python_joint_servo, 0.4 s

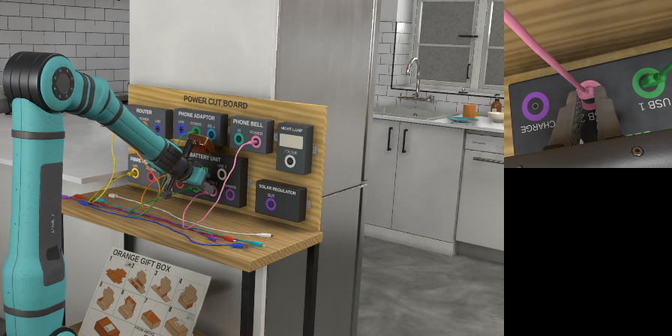R joints -23 -2 122 -66 13 74, 728 234 74, 82 12 -57, -15 99 0, 16. Camera -525 -1259 545, 68 70 -20, 72 -69 4
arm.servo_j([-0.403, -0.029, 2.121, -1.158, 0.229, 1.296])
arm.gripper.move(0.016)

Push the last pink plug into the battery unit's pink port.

arm.servo_j([-0.397, -0.004, 2.102, -1.189, 0.220, 1.323])
arm.gripper.move(0.000)
